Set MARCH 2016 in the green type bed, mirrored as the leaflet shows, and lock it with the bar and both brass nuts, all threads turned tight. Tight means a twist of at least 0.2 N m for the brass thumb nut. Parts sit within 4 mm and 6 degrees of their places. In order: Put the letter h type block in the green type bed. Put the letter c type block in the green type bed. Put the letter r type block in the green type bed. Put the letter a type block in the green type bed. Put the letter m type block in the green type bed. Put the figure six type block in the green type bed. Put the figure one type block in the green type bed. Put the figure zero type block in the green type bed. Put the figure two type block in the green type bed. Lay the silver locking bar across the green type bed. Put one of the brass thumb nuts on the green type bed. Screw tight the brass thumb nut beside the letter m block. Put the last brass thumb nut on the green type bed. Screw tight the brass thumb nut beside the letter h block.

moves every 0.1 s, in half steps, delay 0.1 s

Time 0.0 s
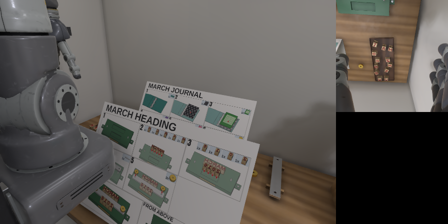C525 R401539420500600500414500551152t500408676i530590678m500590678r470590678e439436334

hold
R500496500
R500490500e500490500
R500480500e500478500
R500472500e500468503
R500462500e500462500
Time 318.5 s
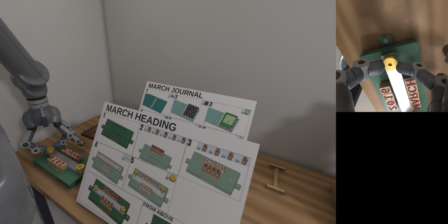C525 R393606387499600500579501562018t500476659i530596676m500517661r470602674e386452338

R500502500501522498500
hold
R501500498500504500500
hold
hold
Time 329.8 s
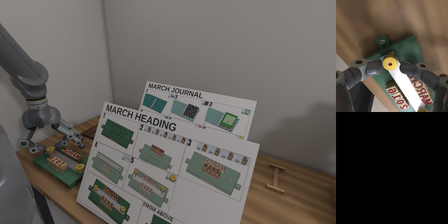C525 R393606387500600500588500548027t500473659i530610669m500523660r470608670e383453336

Ri500511491r500514490
Ri500507494
R500500500i500503497r500504496
Ri500505496r500502498
Rr500504496
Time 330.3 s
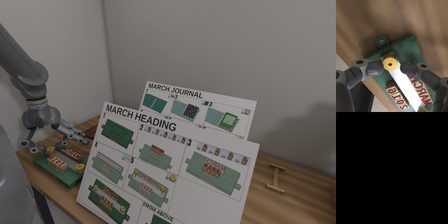C525 R393606387500600500588500548026t500474658i530621660m500524660r470621660e383453336

Ri500503497
R500500500500488500500
R499498502500466500500
R499498502500446500500
R500498500500430500500
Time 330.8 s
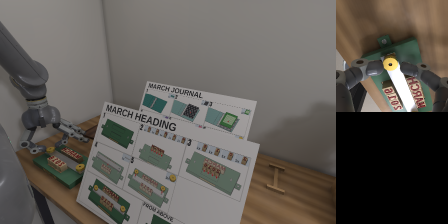C525 R393606387500600500578500563026t500474658i530625657m500524660r470622660e384452337

R500500500500430500500
R499500502500438500500e524496511
R497500501499456502500t500505500m500495500r500503497
R500500500
R502500501500498500500t500505500m500495500
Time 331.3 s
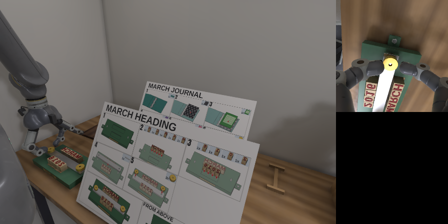C525 R393606388499600500534500594022t500476658i530625657m500521660r470621660e391450340

R502500501t500499499m500495500
Rm500495500
Rt500502498m500496498
Rt500509495i500494505m500489493r500501499
Rt500515493i500493506m500481488r500497502
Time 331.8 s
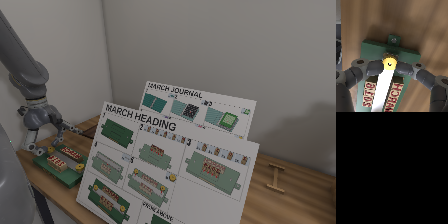C525 R393606388500600500534500594018t500475658i530624657m500517660r470621661e392450340

Rt500517491i500492506m500478485r500494505
Rt500518491i500492506m500476485r500494505
Ri500492506r500495503
Ri500492505r500496503
Ri500492505r500496503
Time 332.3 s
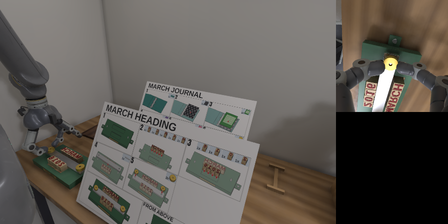C525 R393606387500600500535500594018t500476659i530612667m500517661r470610669e392450340

Ri500492505m500475484r500495503
R502502501500506500500i500492505r500498501
R502502501500518500500i500492504
R502502501500530500500i500493503r500497501
R502502501500540500500i500494503r500496502
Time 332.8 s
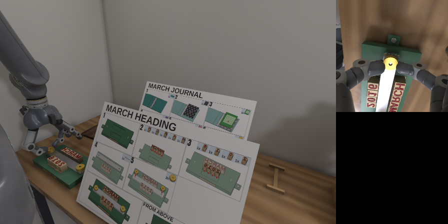C525 R393606387500600500543501590017t500476659i530599674m500517661r470607671e391451340

R500502500502546501500r500495503
R500500500503548499500r500494503
R500502500500548500500
R501502498500546500500e472510489
R501502498500540500500r500497501
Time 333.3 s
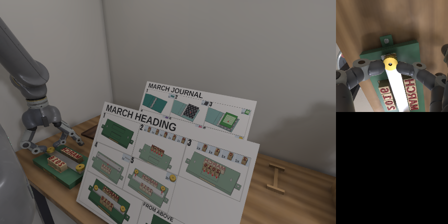C525 R393606387499600500576500565018t500476660i530595676m500517661r470598675e387452338

R500502500500534500500
R500502500500524500500r500497501
hold
hold
Rt500514493m500481489
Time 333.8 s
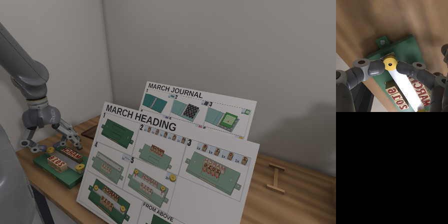C525 R393606387499600500587500548018t500476660i530595676m500517661r470594676e383453336

Rt500505498m500493497
Rt500499500m500501500
Rt500498500m500502500
Rt500496500m500504500
Rt500495500m500505500
Rt500498499i500515492m500505500r500515492
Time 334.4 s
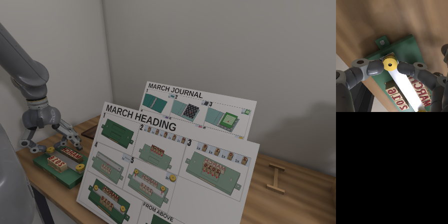C525 R393607387499600500588500548023t500473660i530595676m500519661r470594676e382453336

Rt500501499i500519489r500520489
Ri500518489r500520488
Rt500502499i500515489m500500499r500515489
Ri500512491r500511492
Rr500507494
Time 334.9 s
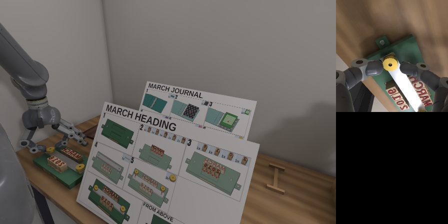C525 R393606387499600500588500548026t500473658i530618662m500523660r470619662e382453336

Rt500501500i500504496
Rr500502498
Ri500502498
R500498500
R500492500
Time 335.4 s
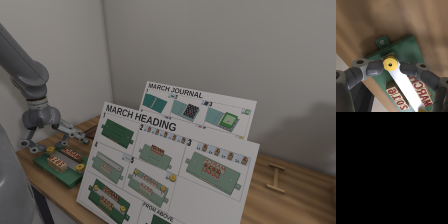C525 R393606387499600500588500548025t500474658i530621660m500523660r470624657e382453336

R501484498
R501476498501490498500
R500472500501478498500
R498476499502454496500
R498480499503432495500
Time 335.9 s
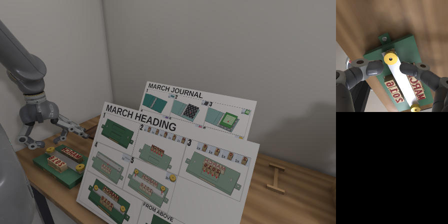C525 R393601387500600501581499559025t500474658i530623659m500523660r470624657e383450333

R496482498503422495500
R499482497504422497500
R499486497504440497500
R500490500503462499500
R498496499500480500500
